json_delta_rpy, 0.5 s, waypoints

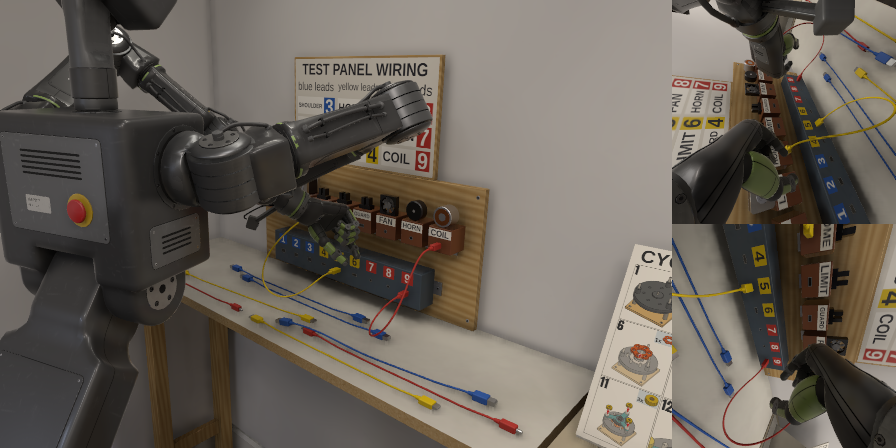R 365 -273 158, -12 -70 -71, 99 -17 0, 16, tips 15 25 125, 15 69 125, 6 44 74, -10 40 66, -21 39 59. L 494 -63 215, 62 -2 -78, 4 100 1, 16, tips 15 -25 125, 15 -68 125, 6 -44 74, -10 -40 66, -22 -39 59. Base. Camera -579 -670 509, 88 40 -27, 42 -91 1

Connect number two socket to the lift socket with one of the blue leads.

{"right": {"position": {"x": -39.7, "y": -19.7, "z": -69.0}, "rotation": {"roll": 0.1, "pitch": 0.1, "yaw": -6.9}, "thumb": {"thumb_x": 0.5, "thumb_y": -0.2, "thumb_z": 0.0}, "index": {"index_x": 0.1, "index_y": 0.0, "index_z": 0.4}, "middle": {"middle_x": -0.1, "middle_y": 0.1, "middle_z": 0.2}, "ring": {"ring_x": -0.1, "ring_y": 0.1, "ring_z": -0.5}, "little": {"little_x": 0.6, "little_y": 0.0, "little_z": -0.7}}, "left": {"position": {"x": -9.8, "y": 64.4, "z": -42.7}, "rotation": {"roll": 0.5, "pitch": -3.1, "yaw": 31.9}, "thumb": {"thumb_x": -0.1, "thumb_y": -0.1, "thumb_z": 0.0}, "index": {"index_x": -0.7, "index_y": 0.9, "index_z": -0.1}, "middle": {"middle_x": 0.0, "middle_y": -0.1, "middle_z": 0.2}, "ring": {"ring_x": 0.0, "ring_y": -0.1, "ring_z": -0.1}, "little": {"little_x": 0.1, "little_y": 0.0, "little_z": -0.3}}}
